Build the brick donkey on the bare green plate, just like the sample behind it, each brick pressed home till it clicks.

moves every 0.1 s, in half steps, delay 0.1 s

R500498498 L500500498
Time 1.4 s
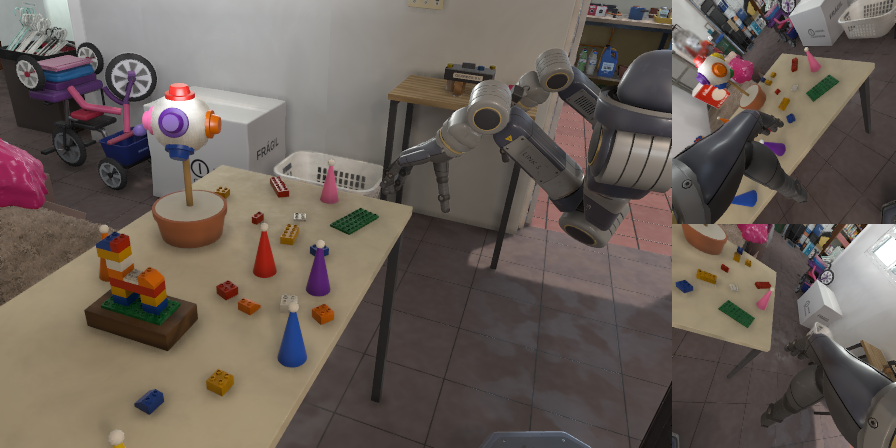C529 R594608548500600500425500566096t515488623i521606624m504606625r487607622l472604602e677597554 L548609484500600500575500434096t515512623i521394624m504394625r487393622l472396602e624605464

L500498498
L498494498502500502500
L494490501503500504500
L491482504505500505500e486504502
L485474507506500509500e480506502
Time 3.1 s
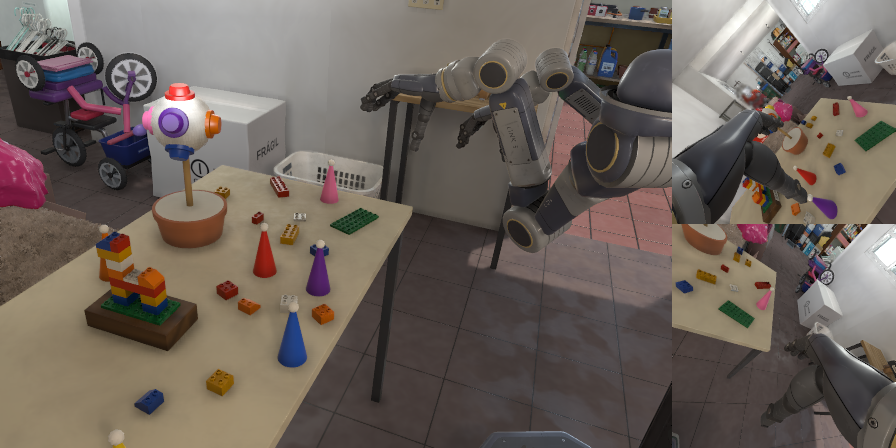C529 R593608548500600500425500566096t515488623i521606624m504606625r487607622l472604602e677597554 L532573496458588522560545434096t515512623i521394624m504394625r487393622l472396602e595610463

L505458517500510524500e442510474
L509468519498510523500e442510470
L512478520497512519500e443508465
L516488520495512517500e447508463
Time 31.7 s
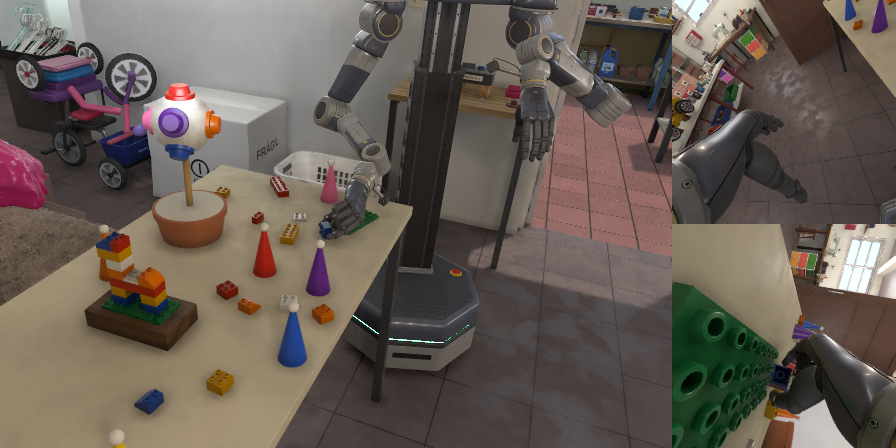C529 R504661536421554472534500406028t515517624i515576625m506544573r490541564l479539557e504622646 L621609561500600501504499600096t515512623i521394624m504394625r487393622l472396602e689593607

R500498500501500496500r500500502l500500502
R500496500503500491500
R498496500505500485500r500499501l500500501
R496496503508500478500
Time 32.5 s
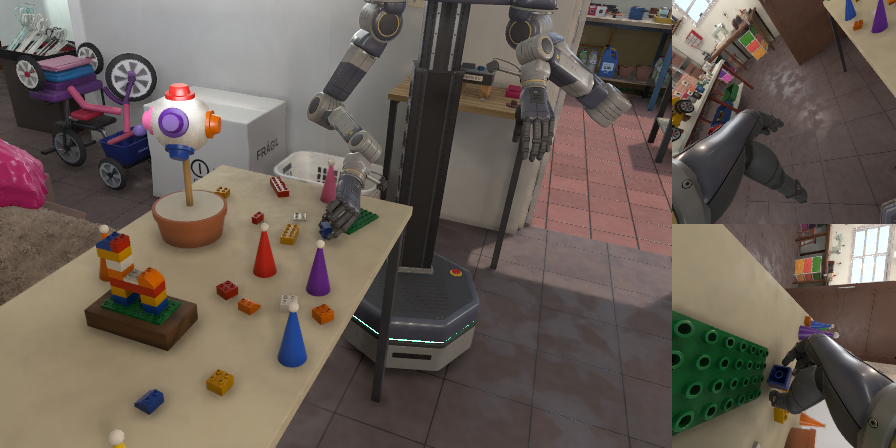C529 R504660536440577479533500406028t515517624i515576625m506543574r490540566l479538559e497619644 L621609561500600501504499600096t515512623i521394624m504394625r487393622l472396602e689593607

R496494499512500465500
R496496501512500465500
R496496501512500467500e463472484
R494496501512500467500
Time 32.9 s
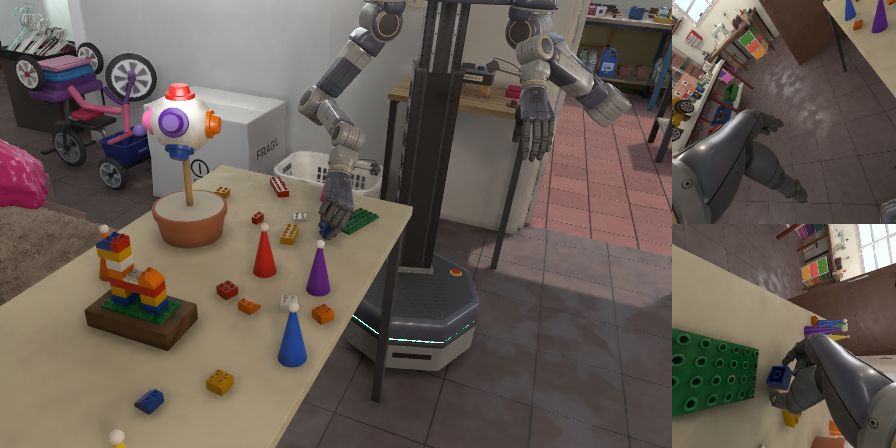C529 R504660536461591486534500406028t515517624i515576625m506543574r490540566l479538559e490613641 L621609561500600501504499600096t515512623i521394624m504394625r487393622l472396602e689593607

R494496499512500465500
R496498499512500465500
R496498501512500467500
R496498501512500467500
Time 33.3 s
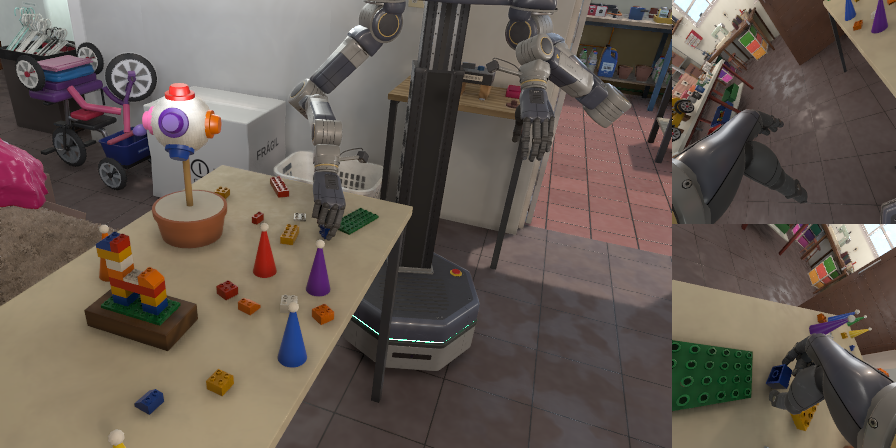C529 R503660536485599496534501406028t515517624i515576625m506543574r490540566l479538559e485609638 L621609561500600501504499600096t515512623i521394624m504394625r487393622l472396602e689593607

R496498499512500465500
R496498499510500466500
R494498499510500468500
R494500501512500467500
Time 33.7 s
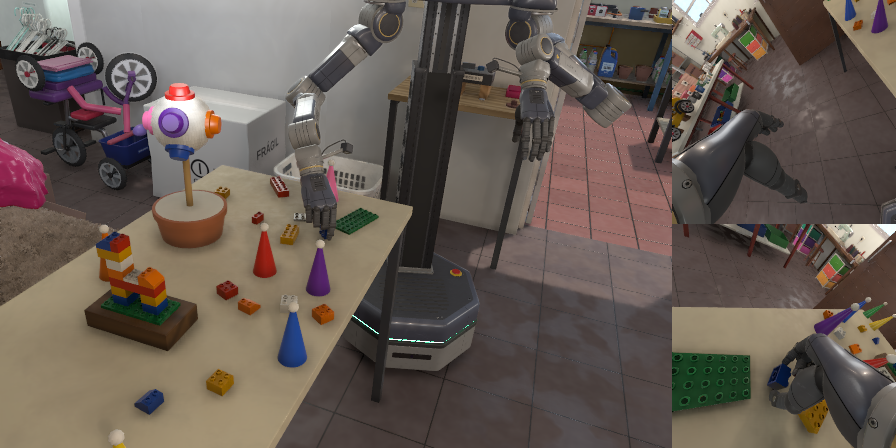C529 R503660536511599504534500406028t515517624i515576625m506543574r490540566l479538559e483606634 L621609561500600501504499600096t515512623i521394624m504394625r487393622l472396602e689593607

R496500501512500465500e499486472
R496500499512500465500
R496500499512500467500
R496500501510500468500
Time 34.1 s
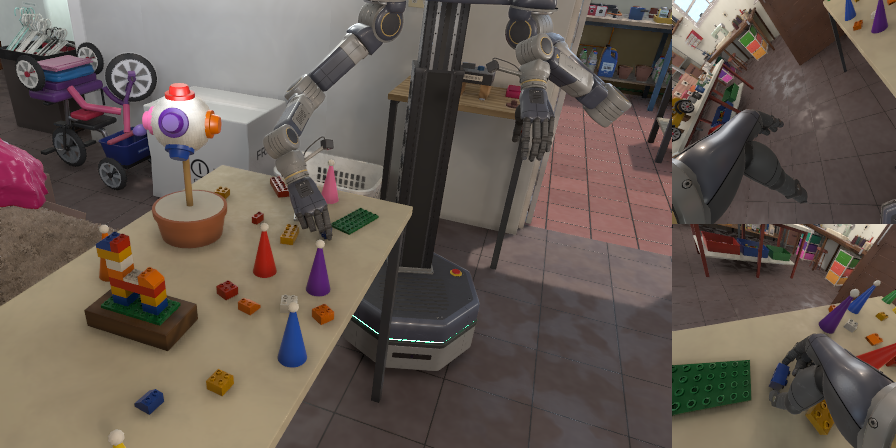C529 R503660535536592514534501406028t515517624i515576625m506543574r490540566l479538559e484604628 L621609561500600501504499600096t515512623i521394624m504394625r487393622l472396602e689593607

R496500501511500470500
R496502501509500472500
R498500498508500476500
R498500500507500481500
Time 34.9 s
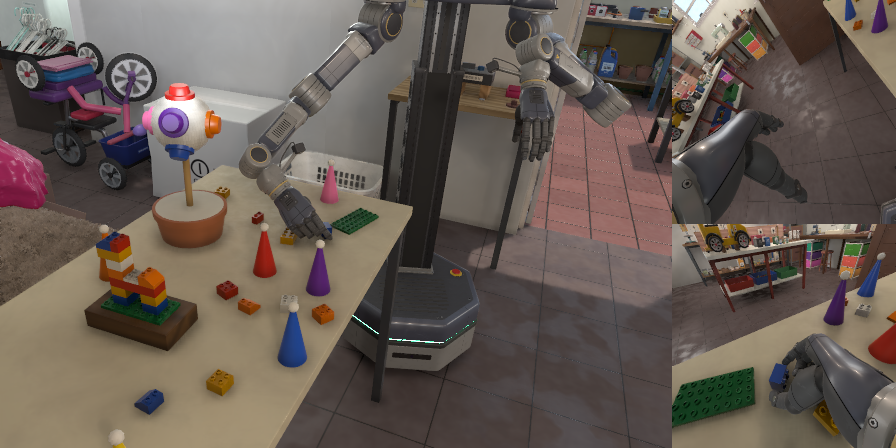C529 R502660535561576522535500406028t515517624i515576625m506543574r490540566l479538559e488599615 L621609561500600501504499600096t515512623i521394624m504394625r487393622l472396602e689593607

hold
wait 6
R503498504t500505500i500495500
R505498505
Rt500505500i500495500
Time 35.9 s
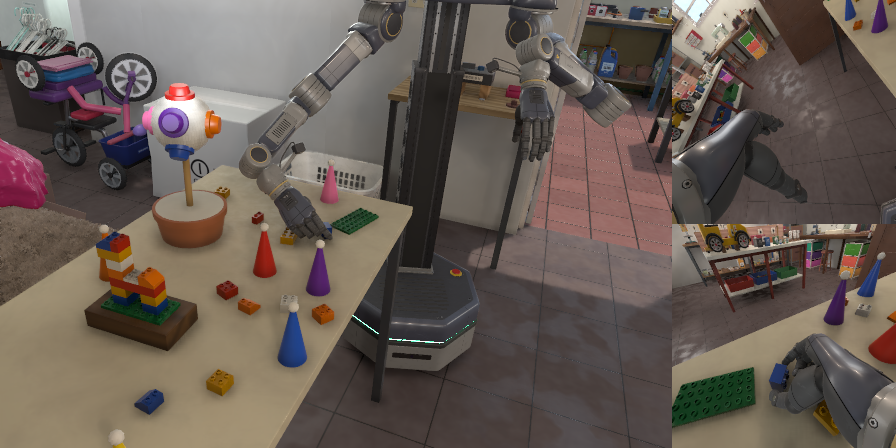C529 R503660536561576522535500406023t515520624i515573625m506543574r490540566l479538559e488600615 L621609561500600501504499600096t515512623i521394624m504394625r487393622l472396602e689593607

Rt500504500i500495500
Rt500504500i500495500
Rt500504500i500495500
Rt500504500i500494500
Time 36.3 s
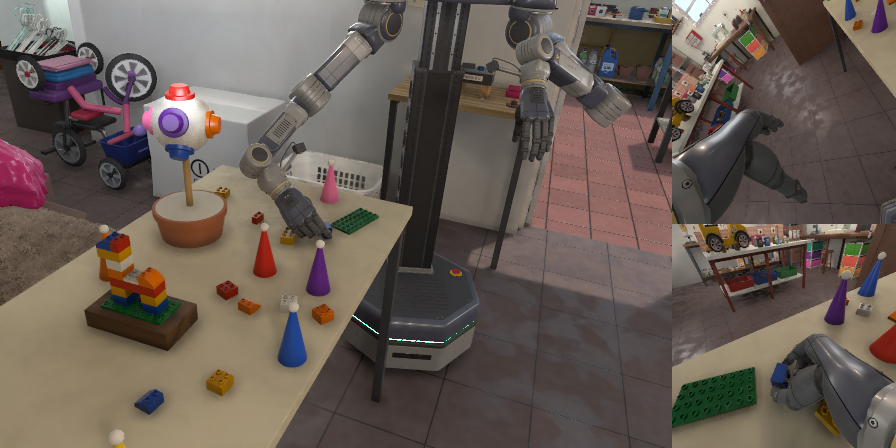C529 R503660536561576522535500406016t515524625i515568626m506543574r490540566l479538559e488600616 L621609561500600501504499600096t515512623i521394624m504394625r487393622l472396602e689593607

Rt500502499i500496499
Rt501507498i501492498m500500499r500500499l500501499
Rt501512497i502488496m500500497r500500497l501500497
Rt501513497i502488497
R500494502499500504500t501514497i502488497m500500497r500500497l501500497
R502490502496500509500m500500497r500500497l501500497
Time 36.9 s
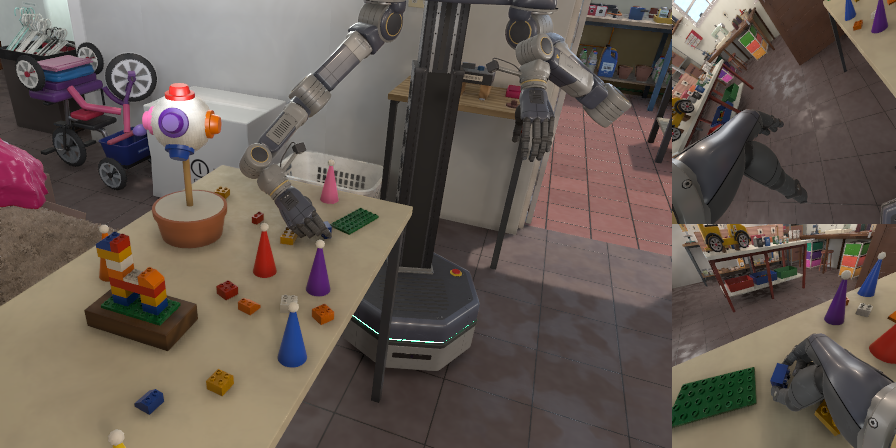C529 R503660536561576522535500406015t515525624i515566625m506544571r491540563l479539557e487600616 L621609561500600501504499600096t515512623i521394624m504394625r487393622l472396602e689593607

R503490504495500515500t501513497m500500497
R505490505494500521500m500500497r500500497l500500498
R505490505490500526500e483510540
R507490505487500531500m500500497r499500497l500501498e483508540
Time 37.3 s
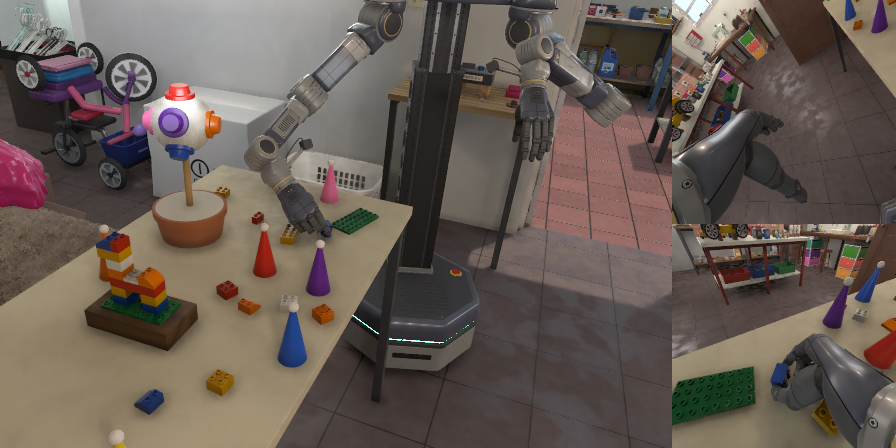C529 R503659536550585519535500406015t515525624i516567625m507544568r491540560l479539554e484603624 L621609561500600501504499600096t515512623i521394624m504394625r487393622l472396602e689593607

R507492505488500533500
R507492503488500533500
R507494503488500533500m500501498r500501499l500501499
R509496504488500533500
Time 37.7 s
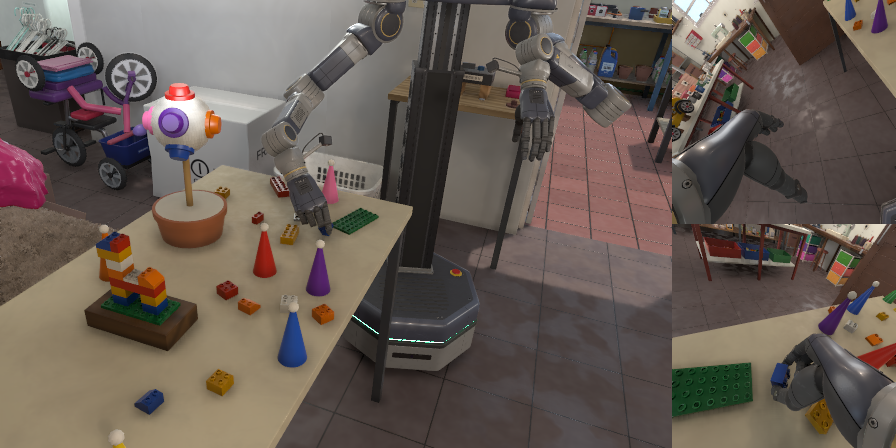C529 R503658536527596510534500406015t515525624i516567625m507544565r490540558l479540552e482604632 L621609561500600501504499600096t515512623i521394624m504394625r487393622l472396602e689593607

R509496504488500533500
R507498505488500533500m500501499r500501499l500501499
R507498505488498533500e497500515
R507500505488498533500
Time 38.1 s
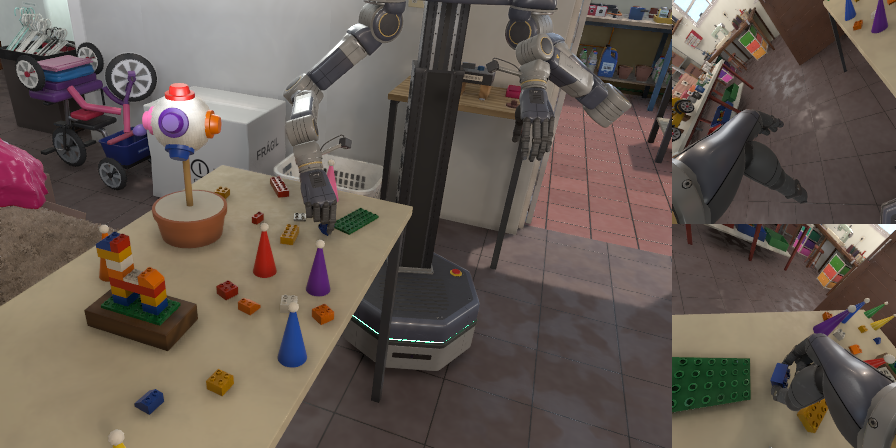C529 R504658536499600500535500406016t515525624i516567625m507545563r490541557l478541551e482605637 L621609561500600501504499600096t515512623i521394624m504394625r487393622l472396602e689593607

R505500503488500533500r500502499
R507502503488500533500
R507502505488500533500
R507504505488500533500
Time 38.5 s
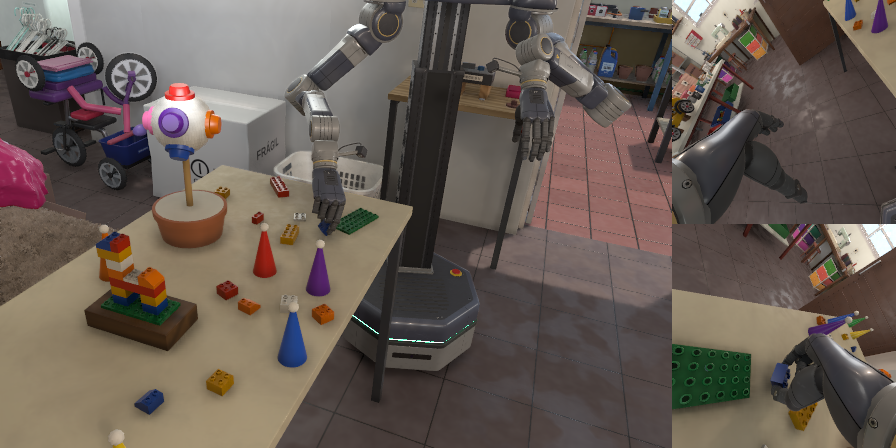C529 R504658536474596490535500406016t515525624i516567625m506545563r490543556l478541551e484608640 L621609561500600501504499600096t515512623i521394624m504394625r487393622l472396602e689593607

R505504503488500533500e519518505
R505506503488500533500
R505506503488500535500
R505506503488500535500
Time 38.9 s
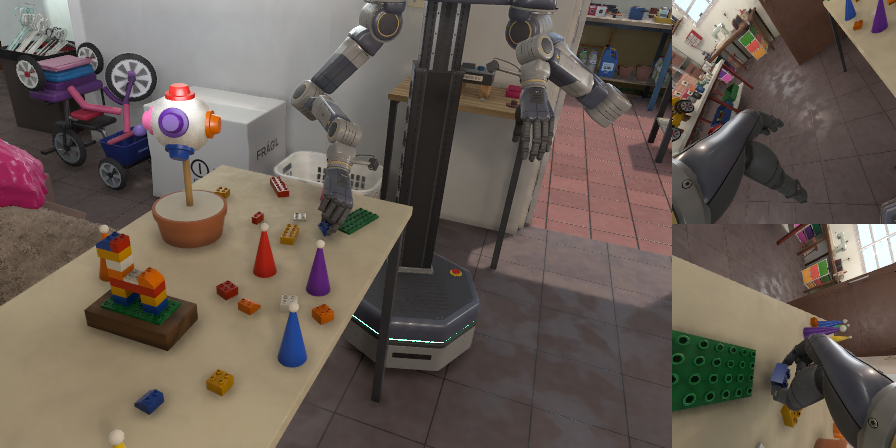C529 R504659536454587483535500406016t515525624i516567625m506545563r490543556l478541551e490613642 L621609561500600501504499600096t515512623i521394624m504394625r487393622l472396602e689593607

R505508503488500533500
R505508503489500528500
R505508503490500524500
R503508504493500519500e514510501
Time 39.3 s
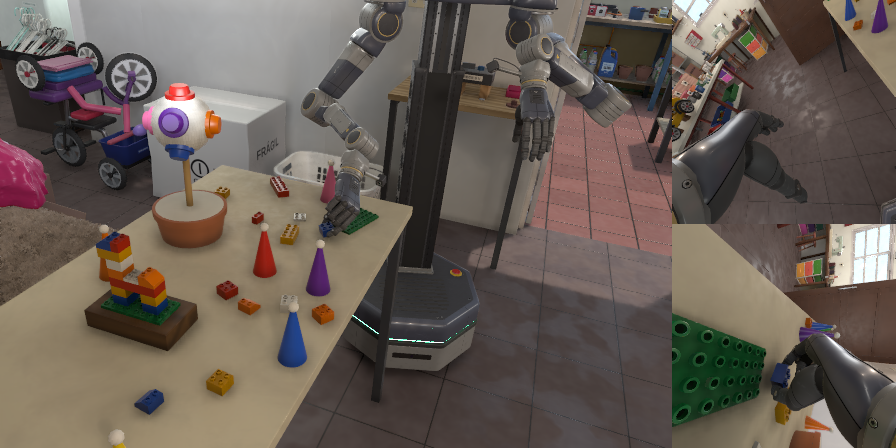C529 R505660536436573476535500406016t515525624i516567625m506545563r490543556l478541551e496618644 L621609561500600501504499600096t515512623i521394624m504394625r487393622l472396602e689593607

R500506502495500515500
R500506502496500511500
hold
R500500502
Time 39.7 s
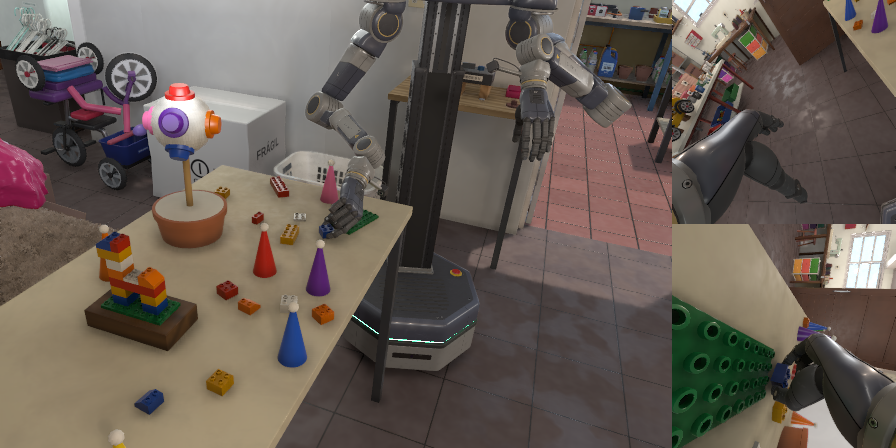C529 R505662536429565474535500406016t515525624i516567625m506545563r490543556l478541551e498619644 L621609561500600501504499600096t515512623i521394624m504394625r487393622l472396602e689593607

Rt502513497r499500500
hold
hold
hold
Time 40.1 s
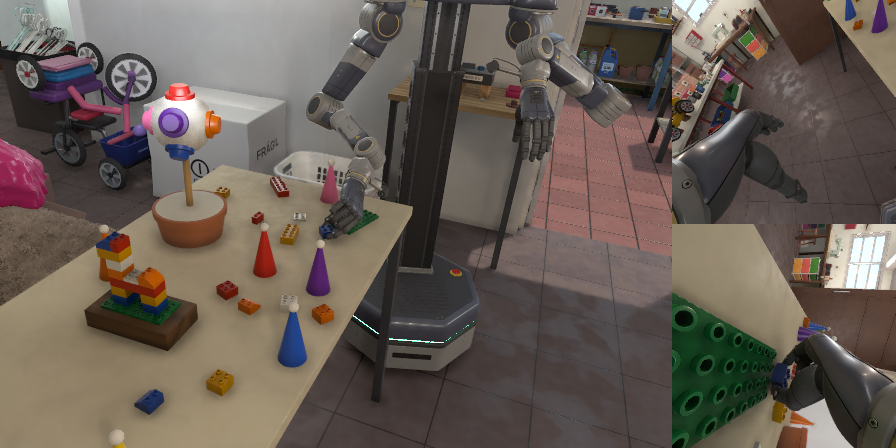C529 R505662536429565474535500406016t515525624i516567625m506545563r490543556l478541551e498619644 L621609561500600501504499600096t515512623i521394624m504394625r487393622l472396602e689593607

hold
R498498500
R496498501
hold
hold
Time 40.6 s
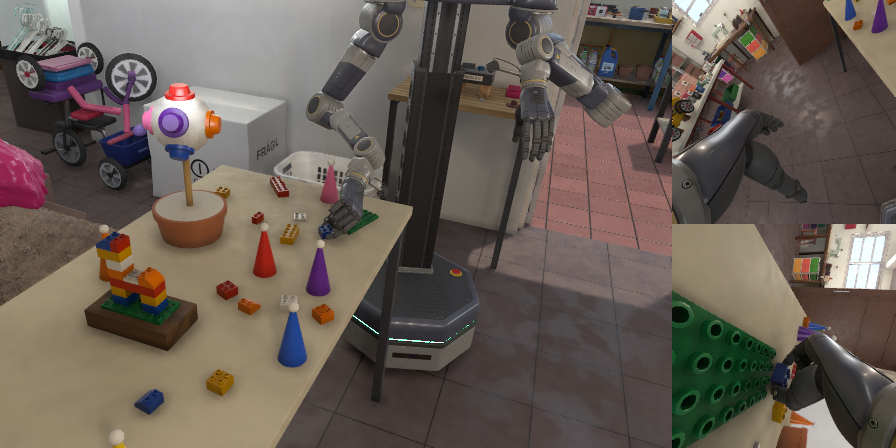C529 R504662536429565474535500406016t516525624i516567625m506545563r490543556l478541551e498619644 L621609561500600501504499600096t515512623i521394624m504394625r487393622l472396602e689593607

hold
Rt501506499i501494499
R500500502t501500500i500499500
Rt500498500i500501500
Rt500497500i500503500
Rt499497500i500504500
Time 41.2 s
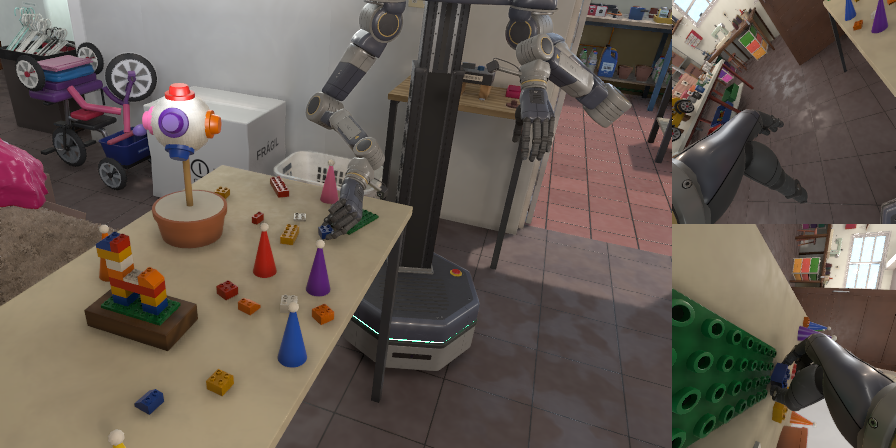C529 R504662536429565474535500406018t516523624i515568626m506545563r490543556l478541551e498619644 L621609561500600501504499600096t515512623i521394624m504394625r487393622l472396602e689593607

Rt499493500i500509500m500499503r500499502l500499501
Rt500489500i500512500m500499506r501497503l501497503
R500498502t500491500r500498506l501498505
Rt500494500m500500506r500499504
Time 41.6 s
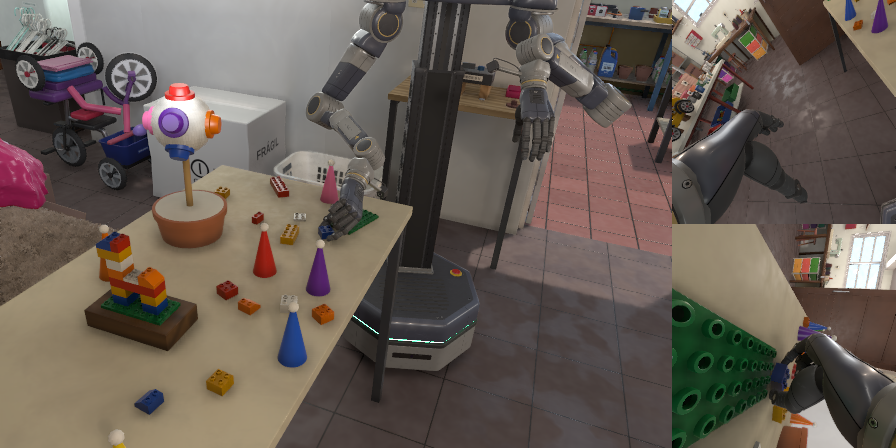C529 R504662536429565474535500406034t515513624i515580626m506544568r490540559l479539554e498619644 L621609561500600501504499600096t515512623i521394624m504394625r487393622l472396602e689593607

Rm500499505r500500503l500500503
Rm500499505r500500502l500501503
Rr500500502
Rr500500502l500500502
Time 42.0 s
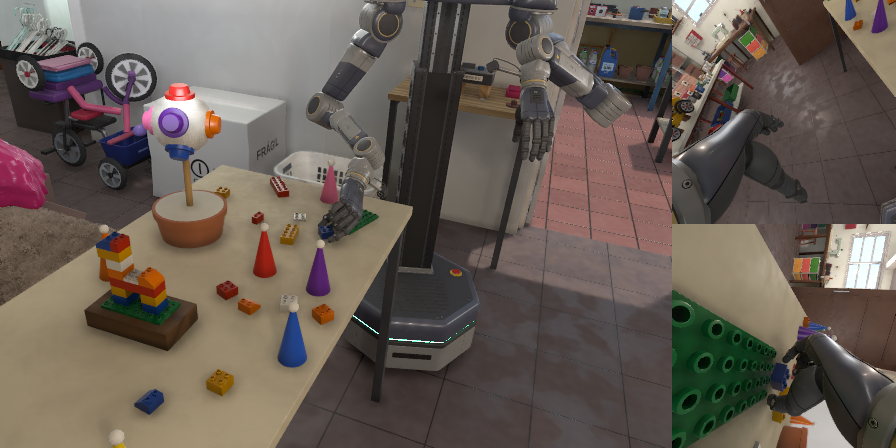C529 R504662536429565474535500406036t515511624i515582626m506543574r490540563l478540558e498619644 L621609561500600501504499600096t515512623i521394624m504394625r487393622l472396602e689593607

Rr500500502
R500498502502500498500r500500502l500500501
R498496502503500491500r500500502l501500501
R496490501505500485500
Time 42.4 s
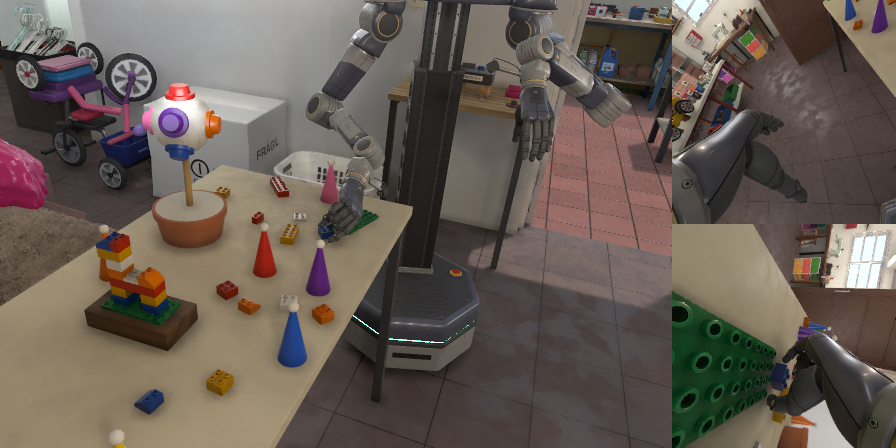C529 R504662536431567474535500406036t515511624i516582626m506543574r490540565l478539559e497619644 L621609561500600501504499600096t515512623i521394624m504394625r487393622l472396602e689593607

R496484501508500476500
R496480501511500472500
R494476499512500467500
R496474499512500465500
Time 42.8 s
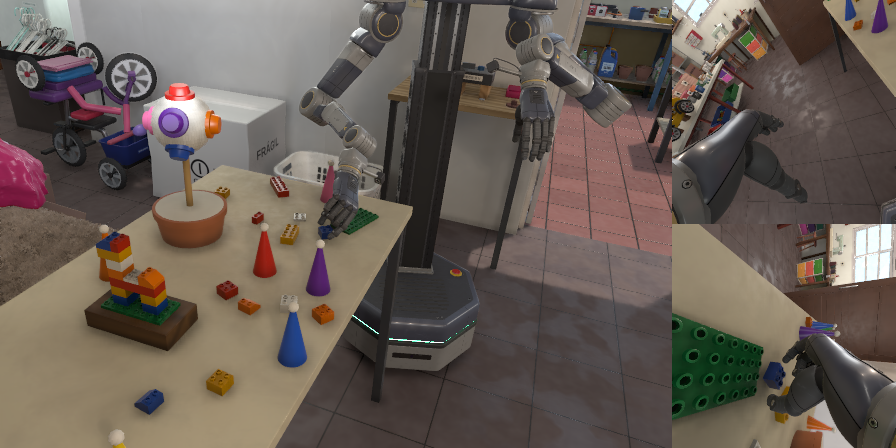C529 R504658536446582480535500406036t515511624i516582626m506543574r490540566l479539559e491615642 L621609561500600501504499600096t515512623i521394624m504394625r487393622l472396602e689593607

R496474501512500465500
R496476501512500467500
R494478499512500467500
R496480499512500465500
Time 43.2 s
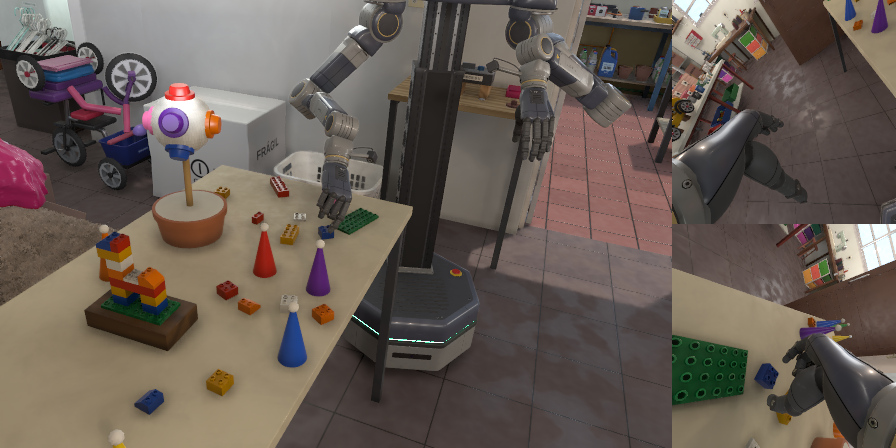C529 R503653536472595489535500406036t515511624i516582626m506543574r490540566l479539559e484608639 L621609561500600501504499600096t515512623i521394624m504394625r487393622l472396602e689593607

R496484501514500465500e475470486
R496486501512500467500e479474485
R496488499511500470500
R498492500508500476500
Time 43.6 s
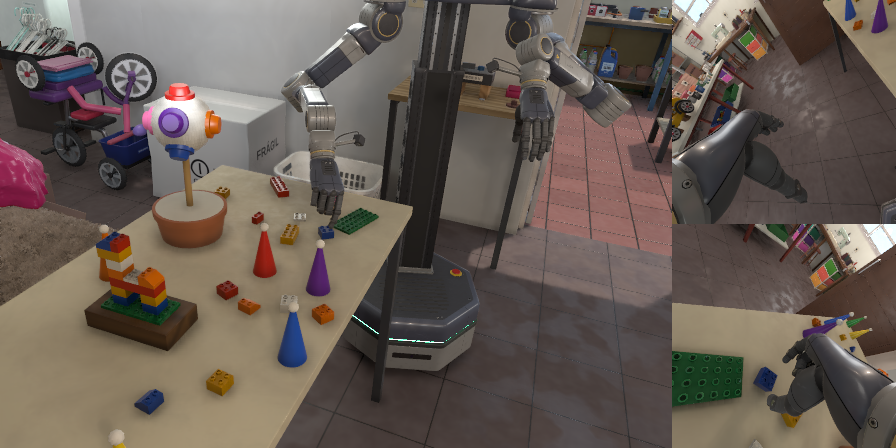C529 R503651536493600498535500406036t515511624i516582626m506543574r490540566l479539559e480603637 L621609561500600501504499600096t515512623i521394624m504394625r487393622l472396602e689593607

R498496500503500485500
R500498502503500491500
hold
hold
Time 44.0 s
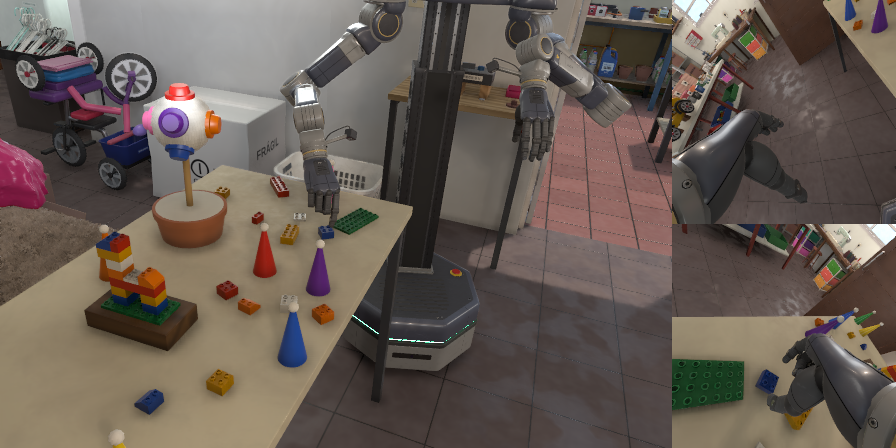C529 R503650536500600500535500406036t515511624i516582626m506543574r490540566l479539559e480603636 L621609561500600501504499600096t515512623i521394624m504394625r487393622l472396602e689593607

hold
hold
hold
R502500502
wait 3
Ri500502500m500500501
Rt500495501i501508501m499501512
Rt500486501i504514501m498510532
Rt500480500i506520499m499538547
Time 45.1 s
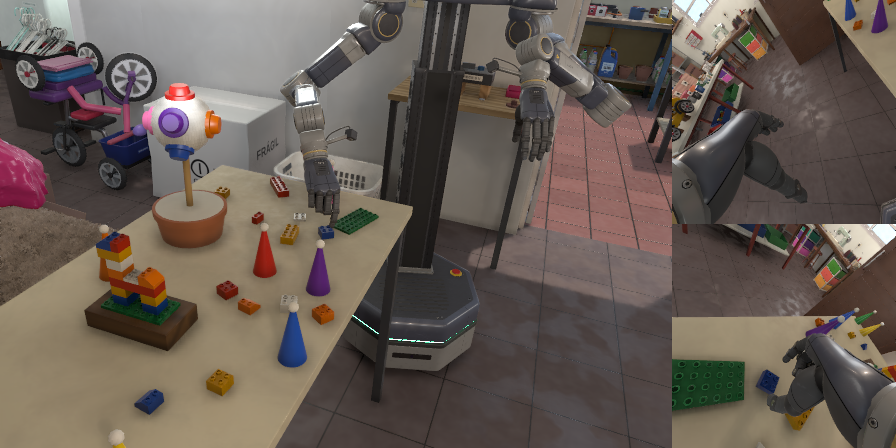C529 R503651536500600500535500406046t515506625i517590627m506544587r490540566l479539559e480603636 L621609561500600501504499600096t515512623i521394624m504394625r487393622l472396602e689593607

Rt500482498i506513499m500560538
Ri505509498m501546520
Rm502527502
Rm501512499
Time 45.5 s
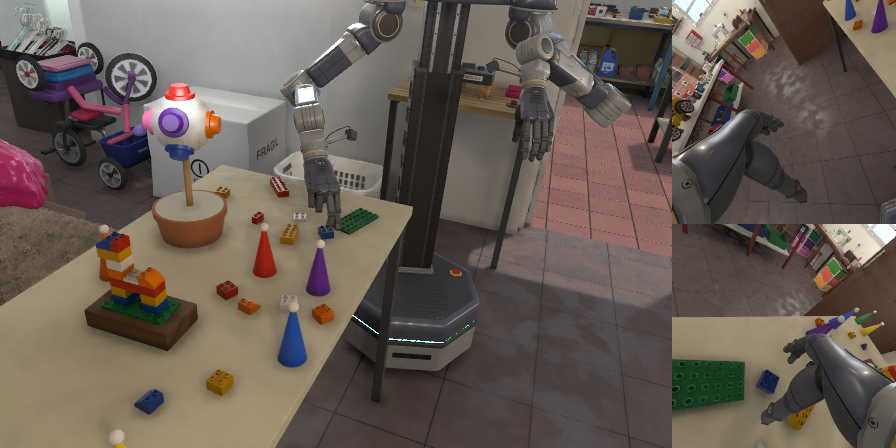C529 R503651536500600500535500406096t515489623i523604625m505597626r490540566l479539559e480603636 L621609561500600501504499600096t515512623i521394624m504394625r487393622l472396602e689593607

hold
hold
R503494504500502502500t500508501i500496501m500494500
R503490504t500516501i500488501m500488500
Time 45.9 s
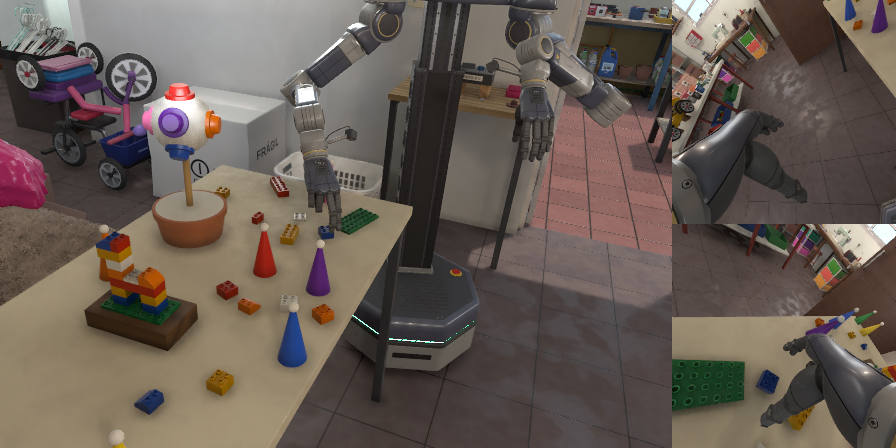C529 R504650536500600500534500406096t515489623i524604625m506605625r490540566l479539559e480603636 L621609561500600501504499600096t515512623i521394624m504394625r487393622l472396602e689593607

R500496502500502500500t500515501i500487501m500488500
R500504502t500513500i500489500m500488500
Rt500506500i500490499m500488500
R500502502t500507500i500491500m500489500
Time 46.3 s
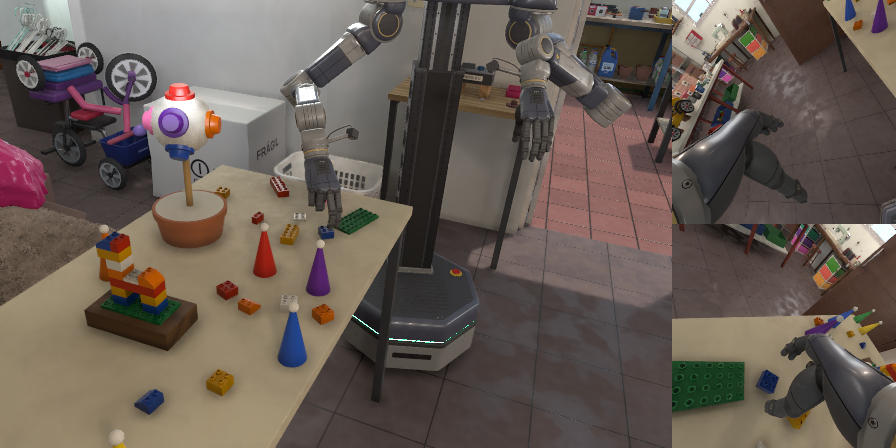C529 R504650536500600500534500406070t515505624i524591626m506591625r490540566l479539559e480603636 L621609561500600501504499600096t515512623i521394624m504394625r487393622l472396602e689593607

Rt500507500i500499500m500499500
Rt500504500i500497500m500498500
Rt500503500m500498500
Rt500506500i500494500m500494500r500500498l500500498
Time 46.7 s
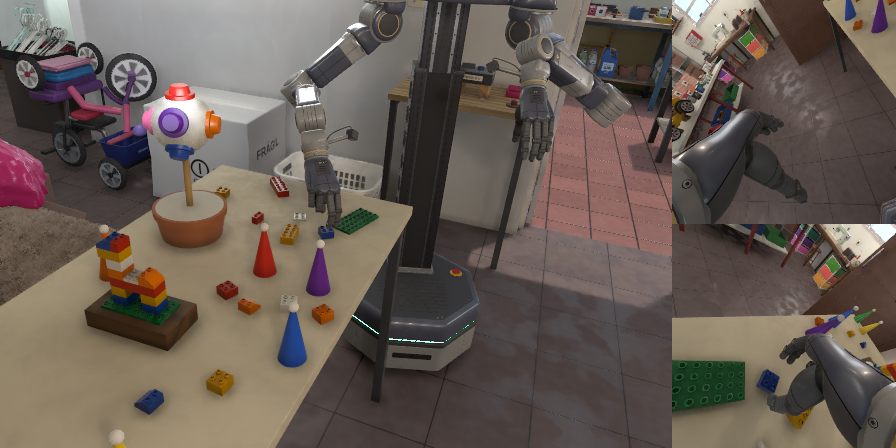C529 R504651536500600500534500406058t515512624i524585625m506585625r490540566l479539559e480603636 L621609561500600501504499600096t515512623i521394624m504394625r487393622l472396602e689593607

R502502502t500503500i500495500m500495500r500500501l500499500
R502518502t500504500i500495500m500495500r500500501l500500501
R500536502t500503500i500495500m500495500r500500501l500500501
R500538502t500503500i500495500m500495500
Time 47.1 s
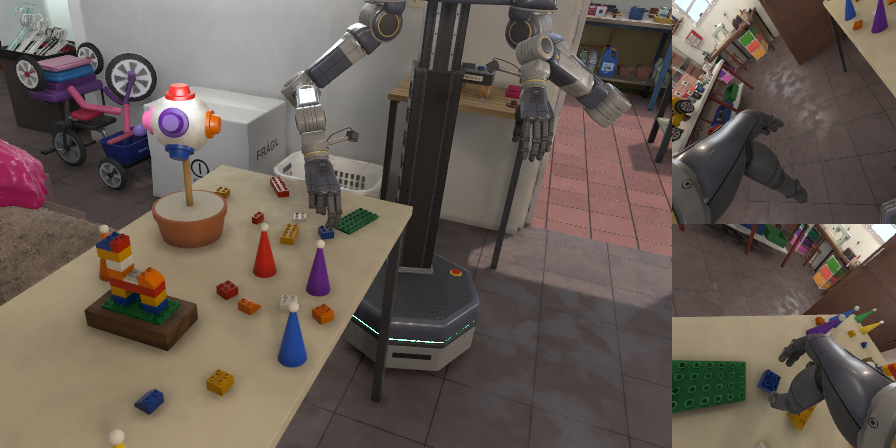C529 R504654536500600500534500406047t515516624i524578625m506579625r490540566l479539560e481605637 L621609561500600501504499600096t515512623i521394624m504394625r487393622l472396602e689593607

R500532502t500504500i500495500m500495500
R500520500t500504500i500495500m500495500
R500510502t500504500i500495500m500495500
Rt500504500i500495500m500495500
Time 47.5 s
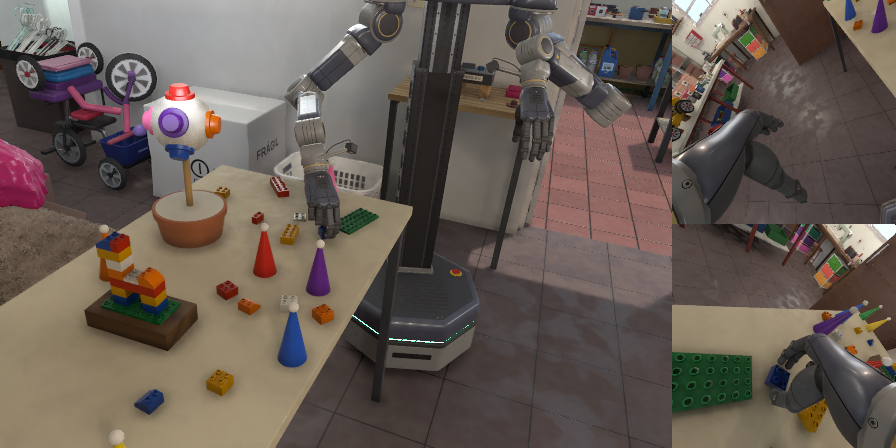C529 R504660536500600500534500406037t515520624i524572625m506572625r490540566l479539560e483606637 L621609561500600501504499600096t515512623i521394624m504394625r487393622l472396602e689593607

Rt500504500i500495500m500495500
Rt500504500i500495500m500495500
Rt500501500i500495500m500495500
Rt500504499i500498499m500498499
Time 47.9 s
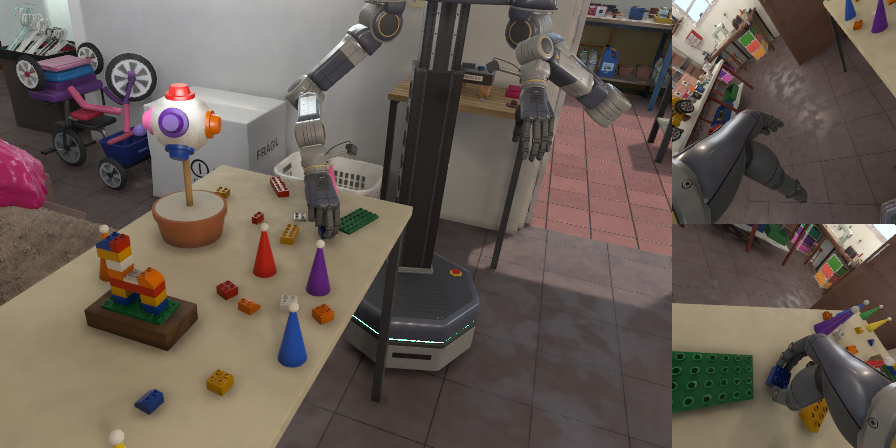C529 R504660536500600500534500406029t515522625i524566626m506566626r490540566l479539560e483607637 L621609561500600501504499600096t515512623i521394624m504394625r487393622l472396602e689593607

Rt501513497i499495498m500496498r500500498l500500498
Rt502522494i499492497m500493496r500500497l501500497
Rt502522494i499491498m500491497
Rt502521494i499489497m499490496r500500497l501501497
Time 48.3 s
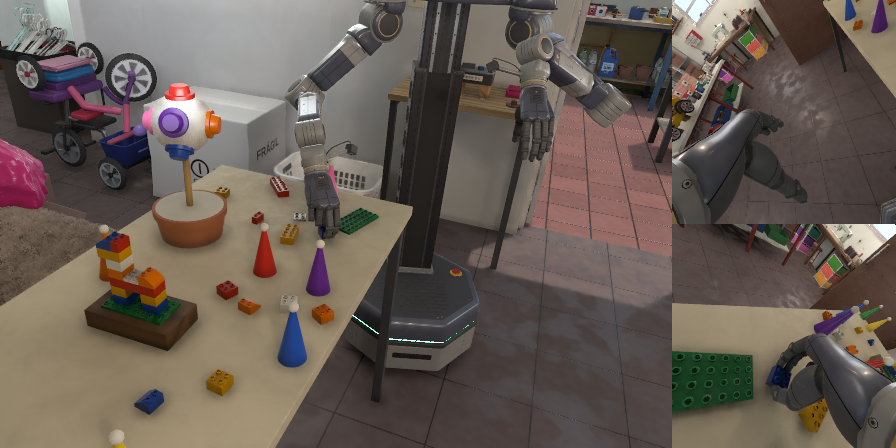C529 R504660536500600500534500406026t516525624i524567625m507567625r490540564l479539557e483606637 L621609561500600501504499600096t515512623i521394624m504394625r487393622l472396602e689593607

Rr500500497
Rl500500498
Rr500500497l500500498
R500496502
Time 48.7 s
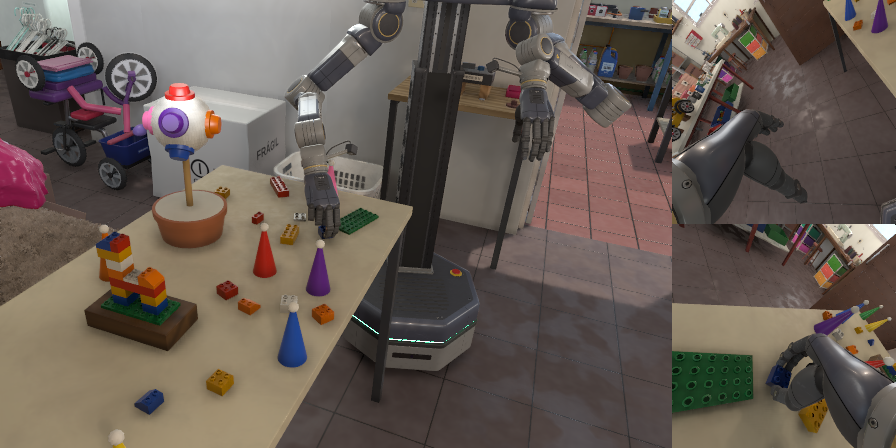C529 R504660536500600500534500406026t516525624i524566625m506567625r490540560l479540554e483606637 L621609561500600501504499600096t515512623i521394624m504394625r487393622l472396602e689593607

R500486502m500490497r500501497l500501498
R502472502498498500500e487486498
R505462507500492500500
R510456512500484500500t501521494r499501498l500501498
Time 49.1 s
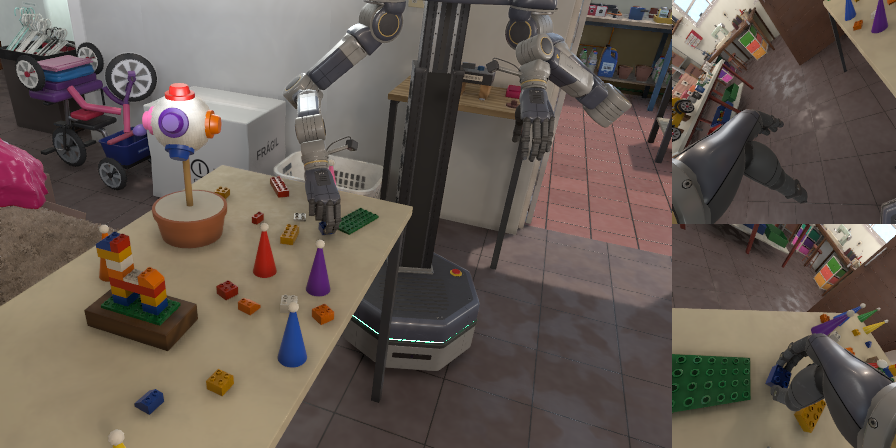C529 R504655537500600500536500407026t516525624i524566625m506566625r490541558l479541553e481604637 L621609561500600501504499600096t515512623i521394624m504394625r487393622l472396602e689593607

R520460519500474500500
R527466528500466500500
R532478533500464500500r500502499
R535488536500464500500
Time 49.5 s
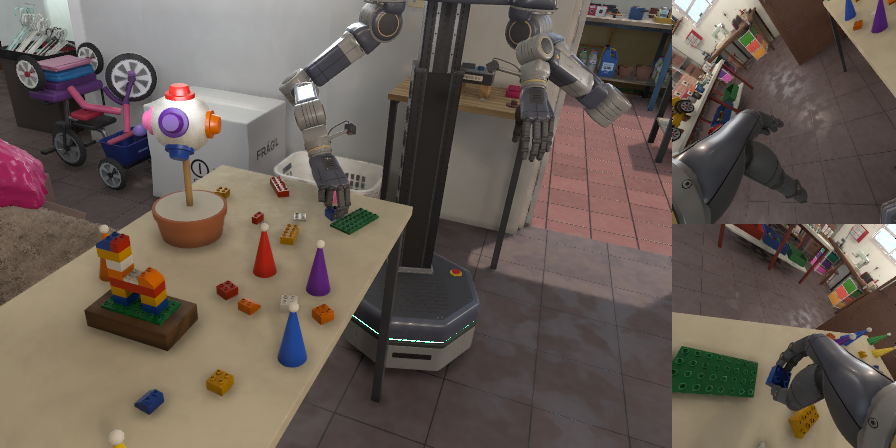C529 R511648543500600500560500420026t515525624i524566625m506567625r490542556l478541551e479602638 L621609561500600501504499600096t515512623i521394624m504394625r487393622l472396602e689593607

R535498534500464500500
R532506531500468500500
R525516524502474500500
R515524518502482500500e502502498
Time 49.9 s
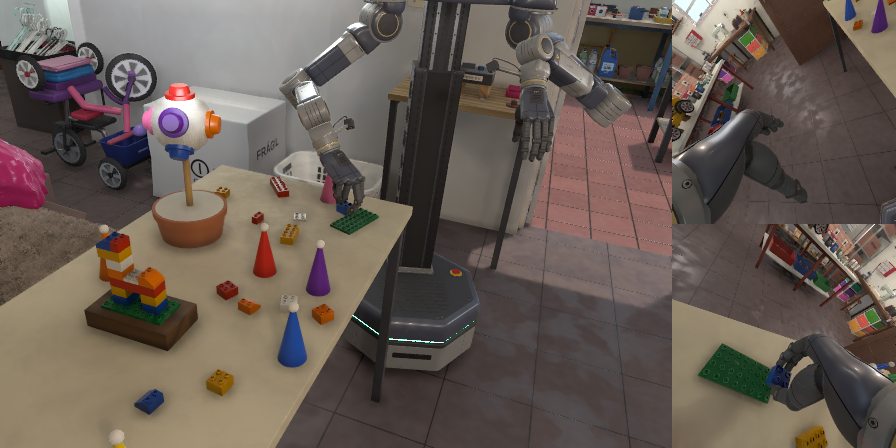C529 R516649548499600500575500434026t515525624i524566625m506567625r490543556l478541551e479603639 L621609561500600501504499600096t515512623i521394624m504394625r487393622l472396602e689593607

R508526511500490498500e502504500
R503524506
R500518502500500500500
R500510500
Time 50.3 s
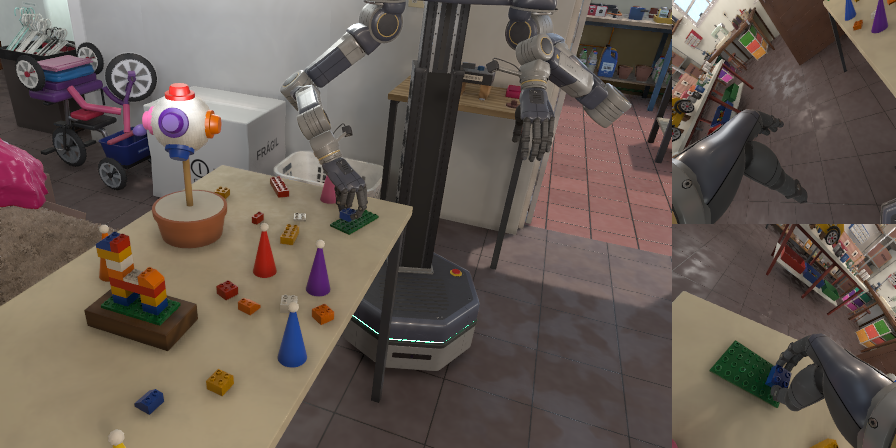C529 R517655549500600500578500437026t515525624i524566625m506567625r490543556l478541551e480604639 L621609561500600501504499600096t515512623i521394624m504394625r487393622l472396602e689593607

R500506502
R500502502
hold
hold
hold
